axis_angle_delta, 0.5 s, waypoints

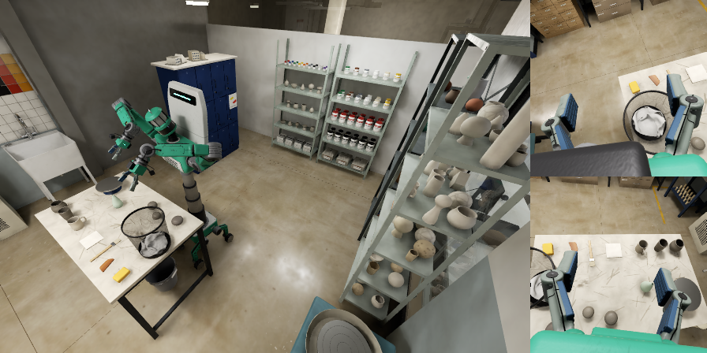R 462 -33 620, 77 -13 -62, -17 -99 0, 92. L 550 378 651, 78 1 -62, 1 -100 0, 103. Base. Camera 760 1458 1397, -62 -48 -62, -63 78 3

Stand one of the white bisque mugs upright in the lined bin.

right position: -0.9 0.2 0.3; rotation: -0.21 -0.97 0.08 0.4
left position: -0.9 0.1 0.3; rotation: -0.25 -0.97 -0.04 0.4
base: -11.6 -0.4 5.6
